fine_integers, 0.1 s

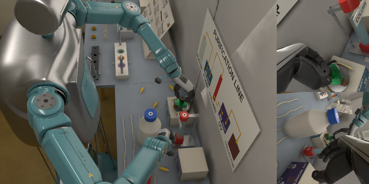R 428 -201 179, 47 -4 -88, 8 100 0, 35, tips 15 22 124, 21 72 125, 4 71 125. L 526 69 145, 0 1 -100, -89 46 1, 22, tips 14 -29 124, 21 -67 125, 4 -65 125. Base. Camera 252 -710 1146, 6 64 -77, 100 -8 1
42760,-20135,17893,1108,26502,-317,3496,1520,2173,12414,2105,7197,12510,417,7141,12531,52597,6897,14538,16316,-26846,-143,2220,1393,-2922,12392,2087,-6734,12511,434,-6548,12491,0,0,0

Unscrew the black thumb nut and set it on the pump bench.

42770,-20177,17897,1109,26499,-314,3498,1526,2102,12432,2102,7113,12536,419,7160,12537,52727,6769,14544,22370,-22015,-122,751,1671,-4296,12009,2029,-5804,12281,468,-6006,12296,1,1,0
